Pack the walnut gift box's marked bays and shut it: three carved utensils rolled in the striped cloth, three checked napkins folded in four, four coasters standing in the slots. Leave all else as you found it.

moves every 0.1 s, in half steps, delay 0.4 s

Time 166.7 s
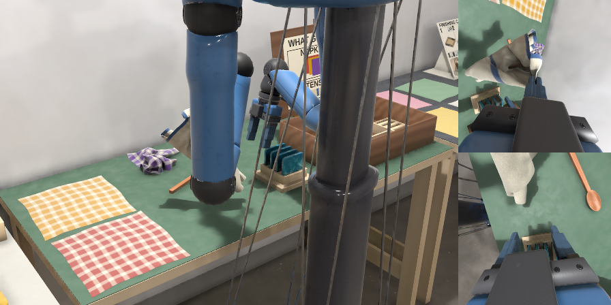C526 R526682647477596484442500582065e577646589 L483640618457566561462425554002e493648520

L496520499495498496500
L492530498493500496500
L490538497493502496500
L490542497492500493500
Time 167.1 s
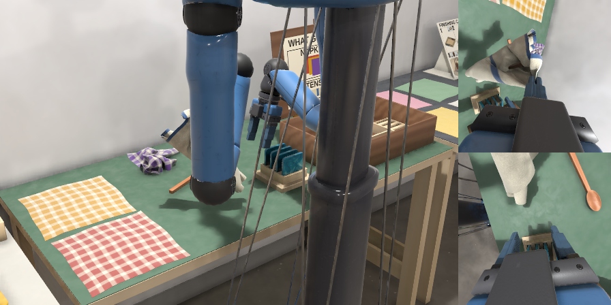C526 R526682647477596484442500582065e577646589 L483640618457566561462425554002e493648519

L489544496492500493500
L489544495492500493500
R500500500 L489544495492500493500
L489544495490500493500
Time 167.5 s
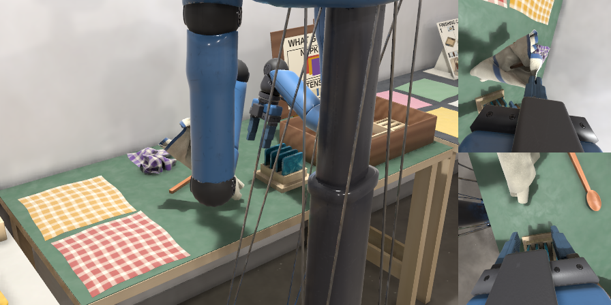C526 R526682647477596484442500582065e577646589 L481648618459571557459429558002e493648518

L488542492490500493500
L486542491492500493500
L486542490492500493500
L487542488490500493500
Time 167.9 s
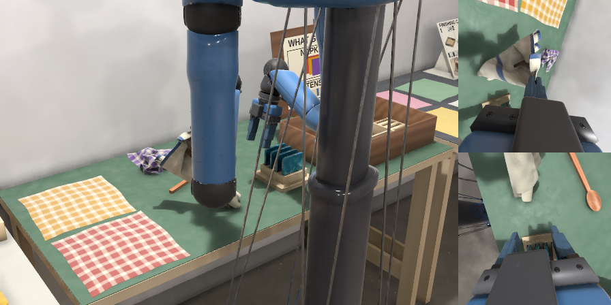C526 R525682647477596484442500582065e577646589 L479658617463577552456436563002e494647515

L486542490490500493500
L486542490490500493500
L486542490490500493500
L486542490489500495500
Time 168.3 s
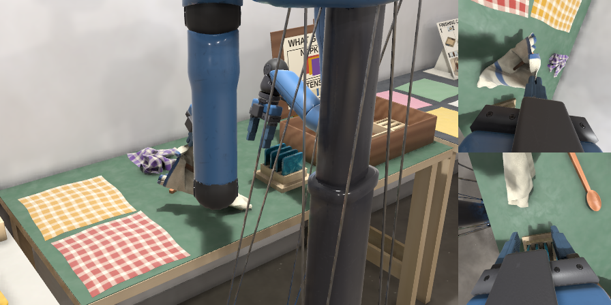C526 R525682647477596484442500582065e577646589 L476667615467582546452443567002e495647513

L483540493489500495500
L483540495490500493500
L483540495492500493500
L480540496492500493500
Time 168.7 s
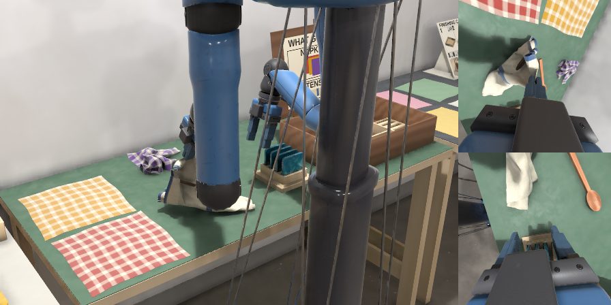C526 R525682647477596484442500582065e577646589 L473677613472587539449451571002e496647513

L480538498490500493500
L479538500490500493500
L479540500490500493500
L479538500490500493500
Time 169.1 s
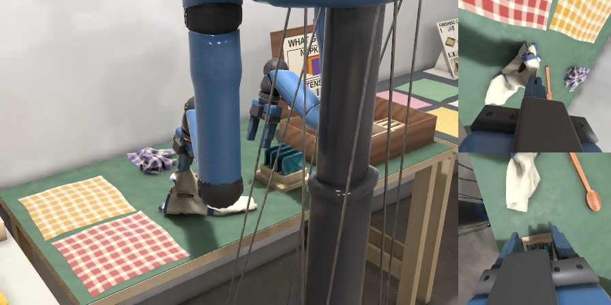C526 R525682647477596484442500582065e577646589 L469686612476591533447459575002e497647515

L479538500490500493500
L480538504490500493500
L481536507490500493500
L481536509489500495500
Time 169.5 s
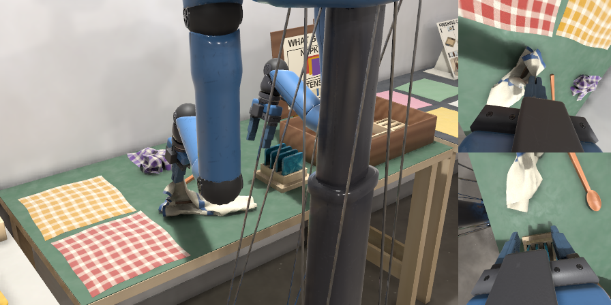C526 R525682647477596484442500582065e577646589 L464695612482595526445468577002e497648520

L481536513490500493500
L483534516490500493500
L485530514492500493500
L488526513493500496500
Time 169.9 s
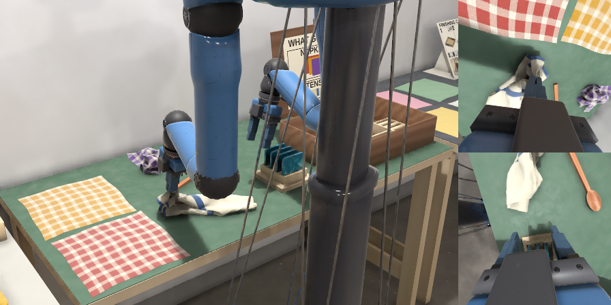C526 R525682647477596484442500582065e577646589 L460704613487598518444478580002e495648526

L491518510495500496500
L494510505497500497500
L497504501
hold
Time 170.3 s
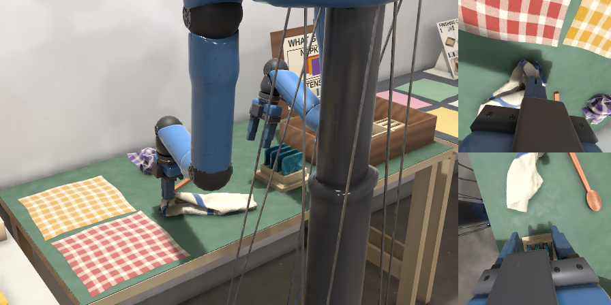C526 R525682647477596484442500582065e577646589 L456711616492599511443487581002e492648535

hold
hold
hold
L498500499
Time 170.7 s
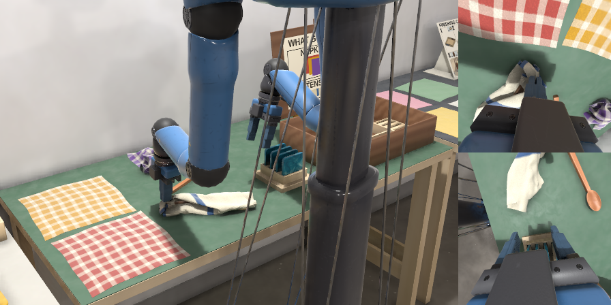C526 R525682647477596484442500582065e577646589 L455713617494599509443489581002e490647539

L494500498500498500500 B498501497
L490500497500496500500 B496501493
L487500496500496500500 B495502490
L483500495500496500500 B493502488
L478500495500494500500 B491503486
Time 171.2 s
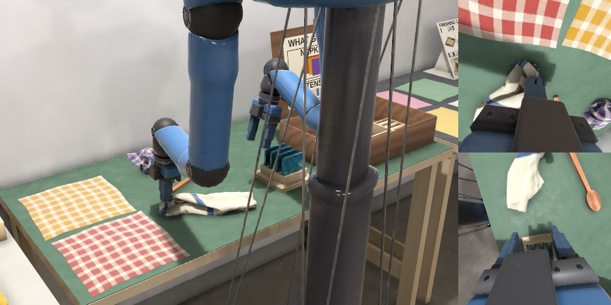C526 R526682647477596484442500582065e577646589 L455713617494599509443489581002e490647539

L474498496499492502500 B490503483
L472498496499492502500 B489504481
L471500493500492500500 B488504480
L469500492500492500500 B488505479
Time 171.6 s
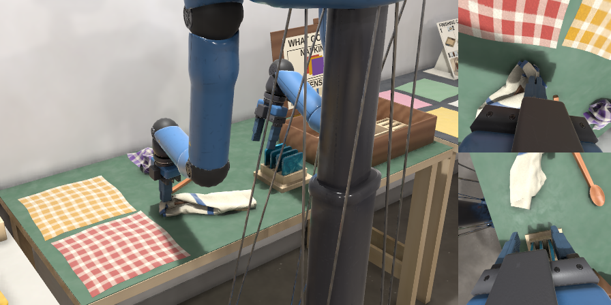C526 R530682645476596484445500584065e579646586 L455714617494599509443489581002e490647539

L466500494500492500500 B488505478
L466500494498492499500 B487504478
L468500494498490499500 B487504478
L472498496500490500500 B488504479
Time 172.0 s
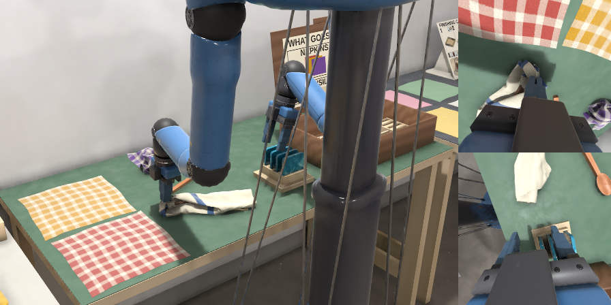C526 R538682641475596486450500587065e584646580 L455714617493599509442489581002e490647539

L475500494500492500500 B490504481
L475500494499494502500 B491503483
L476500497499496502500 B492503485
L482500499500496500500 B493502488
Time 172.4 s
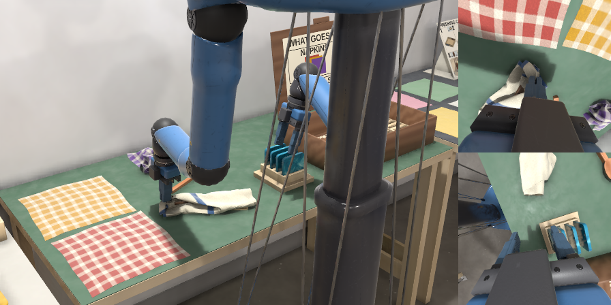C526 R547682636474596488456500590065e588646572 L455714617494599508442490581002e490646539

L486500498500496500500 B494502491
L492500498 B496501494
L496500499500498500500 B498501497
hold
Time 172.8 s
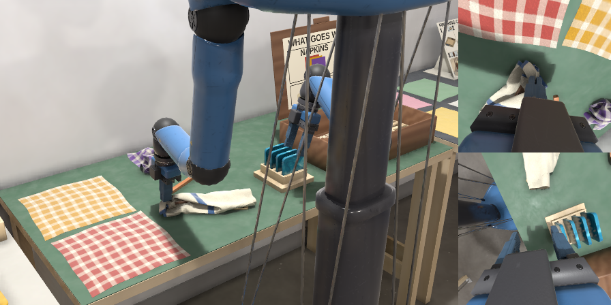C526 R553682633474596489461500592065e591646566 L455713617493599508443489581002e490646539

L499500502
hold
hold
hold
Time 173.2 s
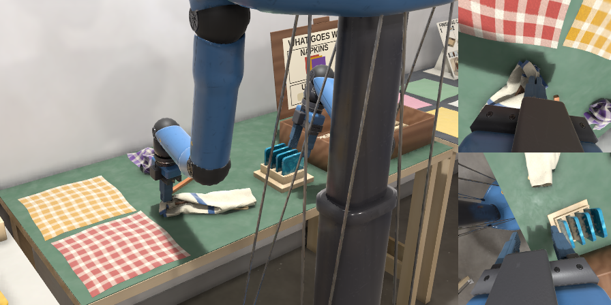C526 R555682631473596489462500593065e592646563 L455713617493599509442489581002e491646539

hold
hold
R494502498
R486506498499502502494
